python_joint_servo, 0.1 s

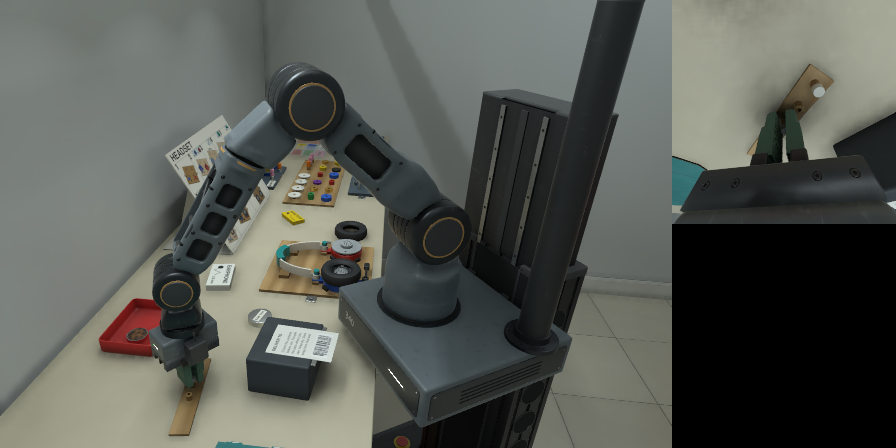R joints 8 39 110 0 31 -117, 484 -57 22, 0 0 -100, -95 -32 0, 9. Torso joints 503. Base. Camera 531 601 621, -39 -81 -44, -91 42 3
arm.servo_j([0.135, 0.675, 1.926, 0.001, 0.542, -2.036])
arm.gripper.move(0.009)
torso.move(0.503)
base.move(0.000, 0.000, 0.000)

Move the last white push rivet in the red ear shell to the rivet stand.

arm.servo_j([0.135, 0.675, 1.927, 0.001, 0.541, -2.035])
arm.gripper.move(0.024)
